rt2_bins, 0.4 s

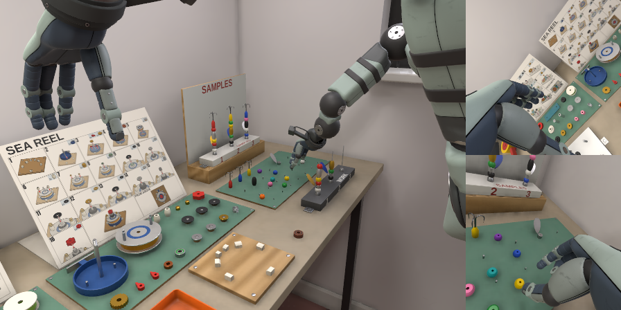R 585 -269 849, 36 21 -91, 51 -86 1, 16, tips 13 20 105, 12 59 106, 6 38 60, -8 34 55. L 436 504 1197, -1 0 -100, -100 0 1, 81, tips 13 10 103, 18 -89 104, 3 -89 105, -11 -90 102. Base. Camera 107 697 1294, 56 -75 -36, -81 -59 -3

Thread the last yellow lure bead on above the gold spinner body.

0 136 130 96 128 128 128 206 128 128 128 128 127 127 128 127 129 128 128 128 128 128 128 128 128 128 0 128 128 128 128 128 128 128 128 128 128 128 128 128 128 128
